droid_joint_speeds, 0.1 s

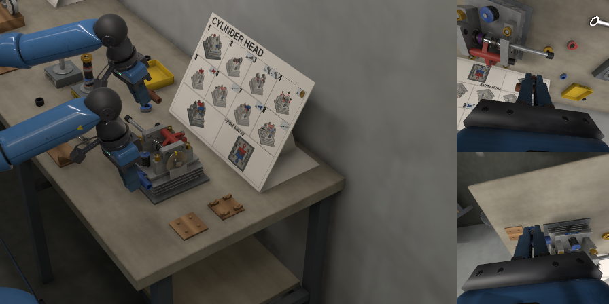R joints 3 -5 111 0 -95 -15, 444 -235 978, 20 -1 -98, -20 98 -5, 10. L joints -30 19 89 -13 -95 45, 551 3 1029, 30 9 -95, -31 95 0, 10. Torso joints 845. Base. Camera 112 -1504 2076, 32 72 -61, 92 -40 1

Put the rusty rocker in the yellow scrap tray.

[-0.34, 0.31, 0.03, -0.15, -0.38, 0.29, 1.00, 0.52, -0.07, -0.06, 0.04, 0.16, -0.21, 1.00, 0.000, 0.000, 0.000, 0.00]
